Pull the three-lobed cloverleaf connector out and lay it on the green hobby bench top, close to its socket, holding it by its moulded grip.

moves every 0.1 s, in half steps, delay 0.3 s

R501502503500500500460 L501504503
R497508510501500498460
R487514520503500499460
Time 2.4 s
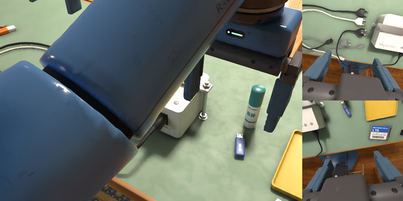C543 R521568321500600500584500445094e473534267 L450565391500600500584500446094e398528340

R470526538506500497500
R452542560511500492460
R442556569514500491468
R441564568514500491500
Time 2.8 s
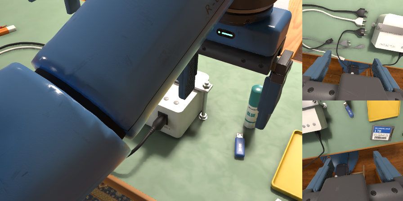C543 R518570323501600502584500445085e472534267 L450565391500600500584500446094e398528340

R444570565514500491500
R448574563515498492500
R459572555514498494500
R473564542512500495500
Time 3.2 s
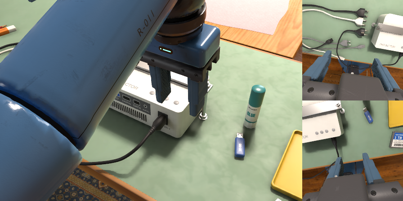C543 R505581338508599511584499445045e468535265 L449565391500600500584500446094e398528340

R485548528507500495500
R495534518506500497500
R499522511
hold
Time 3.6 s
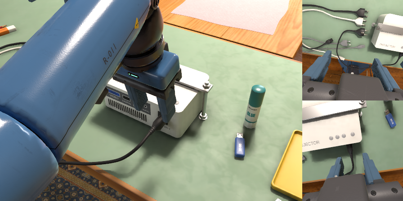C543 R497595347513597520584500446045e466535264 L450565391500600500584500446094e398528340

hold
hold
hold
R503506504
R503510506
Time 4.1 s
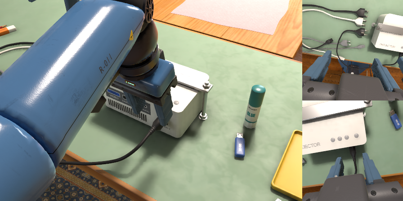C543 R496598349514597522584500446045e466535265 L450565391500600500584500446094e398528340

R503510506
hold
hold
R503520506
R507534508498500499494
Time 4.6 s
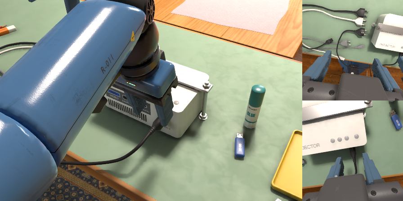C543 R496599349514597522584500446045e467535265 L450565391500600500584500446094e398528340

R509544512
R509548514500500500488
R508540511
R505526507
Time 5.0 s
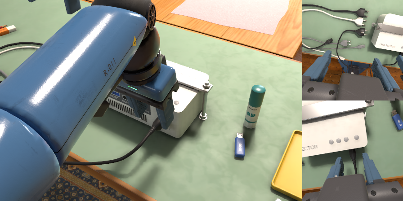C543 R497602350514597521584500446045e467535266 L450565391500600500584500446094e398528340

hold
hold
R501506503500500500467
hold
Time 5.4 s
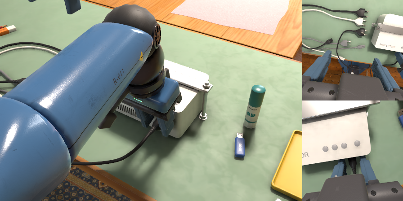C543 R498609352514597521584500445033e468534270 L450565391500600500584500446094e398528340

hold
hold
hold
hold
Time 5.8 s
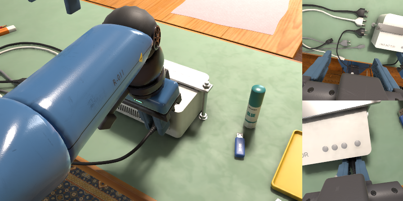C543 R498609352514597522584500445016e468534270 L449565391500600500584500446094e398528340

R500506500
R497506496
R493506492
R490506485
R486506479 L502502501
R481506472
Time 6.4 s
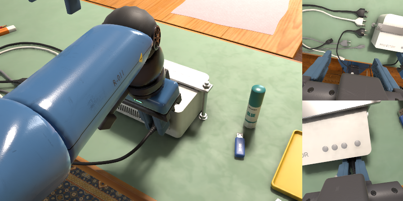C543 R498609352514597522584500445016e468534269 L450565391500600500584500446094e398528340

R479506468
R480506469
R489504483
R496506495
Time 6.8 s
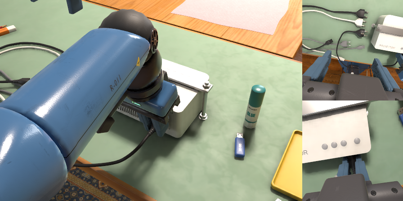C543 R497609350515596523584500445016e467535266 L450566392500600500584500446094e398528340

R499510502
R503508504
hold
hold
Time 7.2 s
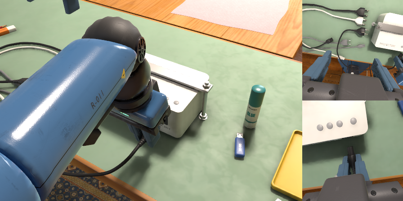C543 R493609344514597522584500445016e465535262 L449565390500600500584500446094e398528340

hold
hold
R501506503
R501506503
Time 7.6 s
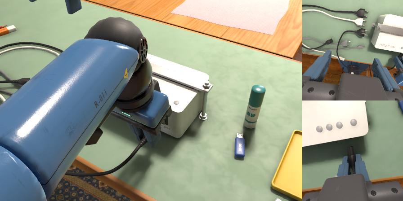C543 R494609345514597521584500445016e465535262 L450565391500600500584500446094e398528340

hold
hold
hold
hold
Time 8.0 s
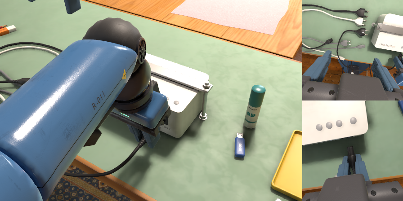C543 R494609344514597521584500445016e465535262 L450565391500600500584500446094e398528340

hold
R502512501
R505520498
R505530498
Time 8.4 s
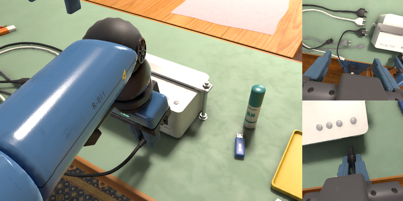C543 R493609344514597521584500445016e465535262 L450565391500600500584500446094e398528340

R503536499
R503534499
R502528501
R501522503
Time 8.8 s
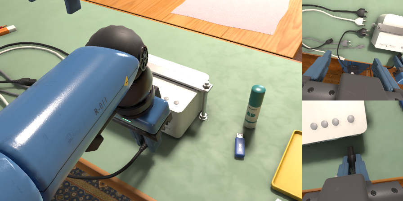C543 R494612343514597521584500445016e465535262 L450565391500600500584500446094e398528340

R503516504
R503510504
hold
hold
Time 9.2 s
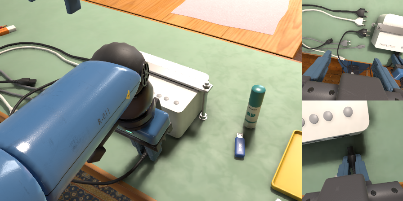C543 R494618343514597521584500445016e466535263 L450565391500600500584500446094e398528340

hold
R503510504500500500529
hold
hold
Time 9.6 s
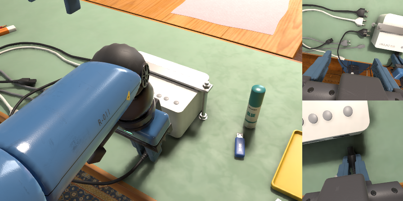C543 R494618343514597521584500446016e466535263 L450565391500600500584500446094e398528340

hold
hold
hold
R499506506
R497494505
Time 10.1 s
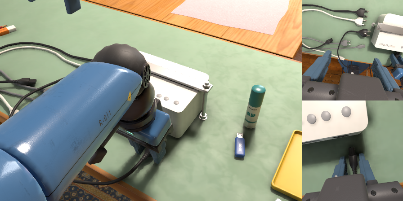C543 R495618343514597522584500446038e466535263 L450565391500600500584500446094e398528340

R499474502
R497446496
R494430490
R491424486
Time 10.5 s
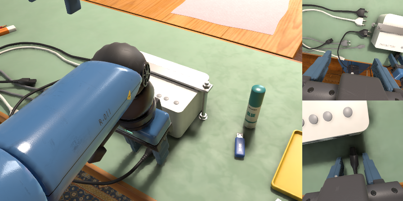C543 R494617343514597522584500446045e466535263 L450565391500600500584500446094e398528340

R491428484
R488438484
R489452487
R493470492
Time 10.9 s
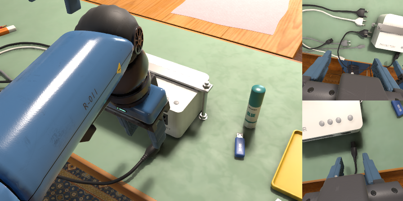C543 R493601341514597522584500446045e464535257 L450565391500600500584500446094e398528340

R497484496
hold
hold
hold
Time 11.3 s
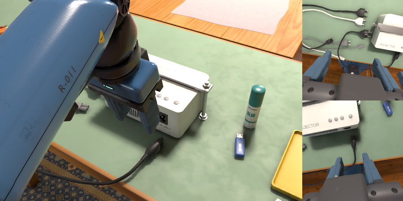C543 R490589337514597522584500446045e462535252 L450565391500600500584500446094e398528340

hold
hold
hold
R503504504
hold
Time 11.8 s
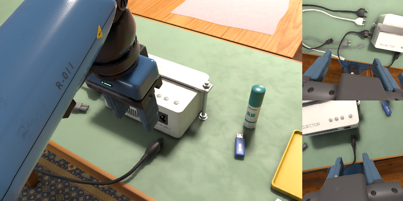C543 R490588337514597522584500446045e462535252 L450565391500600500584500446094e398528340

hold
hold
hold
hold
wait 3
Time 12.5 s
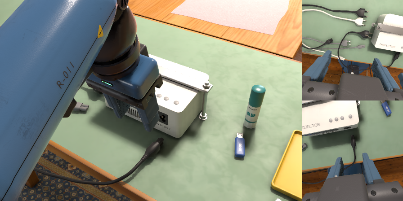C543 R490588337514597522584500446045e462535252 L450565391500600500584500446094e398528340

hold
hold
hold
hold
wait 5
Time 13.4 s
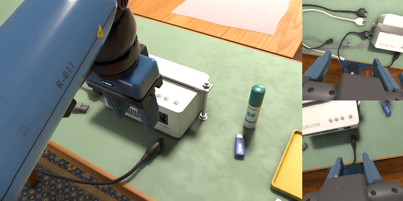C543 R490588337514597522584500446045e462535252 L450565391500600500584500446094e398528340

hold
hold
hold
hold
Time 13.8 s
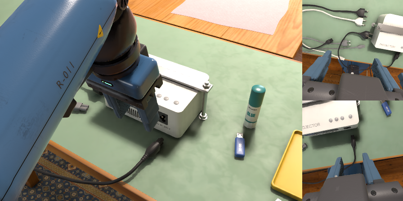C543 R490588337514597522584500446045e462535252 L450565391500600500584500446094e398528340

hold
hold
hold
hold
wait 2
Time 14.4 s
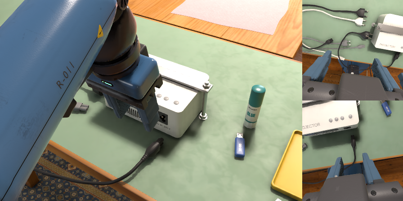C543 R490588337514597522584500446045e462535252 L450565391500600500584500446094e398528340

hold
hold
hold
hold
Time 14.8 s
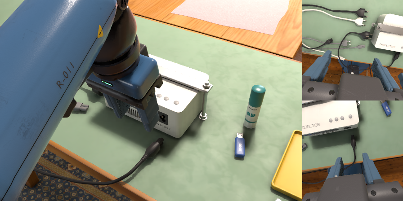C543 R490588337514597522584500446045e462535252 L450565391500600500584500446094e398528340

hold
hold
hold
hold
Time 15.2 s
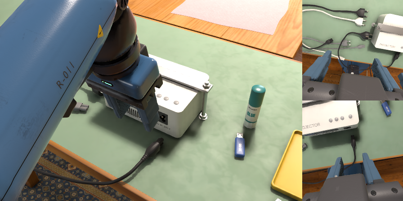C543 R490588337514597522584500446045e462535252 L450565391500600500584500446094e398528340

hold
hold
hold
hold
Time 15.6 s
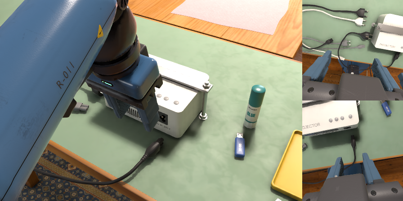C543 R490588337514597522584500446045e462535252 L450565391500600500584500446094e398528340

hold
hold
hold
hold
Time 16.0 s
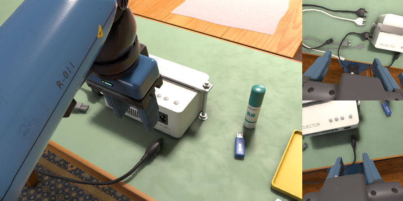C543 R490588337514597522584500446045e462535252 L450565391500600500584500446094e398528340

hold
hold
hold
hold
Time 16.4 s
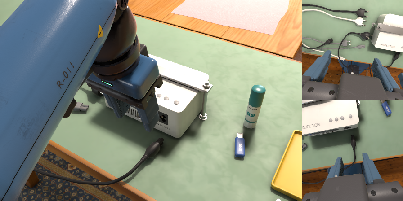C543 R490588337514597522584500446045e462535252 L450565391500600500584500446094e398528340

hold
hold
hold
hold
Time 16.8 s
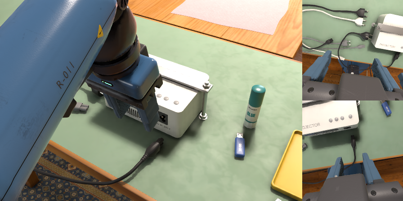C543 R490588337514597522584500446045e462535252 L450565391500600500584500446094e398528340

done
